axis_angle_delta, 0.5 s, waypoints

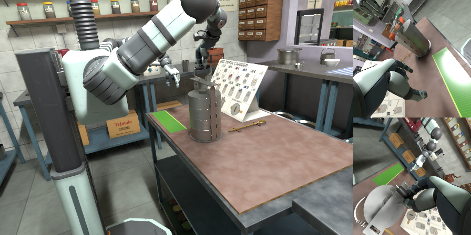R 472 7 1107, 0 -1 -100, 0 100 -1, 10, tips 13 28 104, 20 50 105, 6 50 105, -8 35 47. L 440 307 973, -1 -1 -100, -38 93 0, 39, tips 13 -4 105, 12 -75 105, 5 -37 62, -8 -34 55. Base. Camera 32 -829 1268, 32 87 -37, 92 -37 -9

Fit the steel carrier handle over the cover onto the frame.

right position: 0.1 -0.1 -2.4; rotation: -0.72 -0.69 -0.06 0.6; gripper: 0.0; thumb: 0.4 2.5 -1.1; index: -0.2 -1.2 -0.5; middle: -0.2 -1.4 -0.7; ring: 0.0 0.1 0.0
left position: 0.0 0.0 0.0; gripper: 4.0; thumb: 0.0 0.0 0.0; index: 0.0 0.0 0.0; middle: 0.0 0.0 0.0; ring: 0.0 0.0 0.0
base: 0.0 0.0 0.0
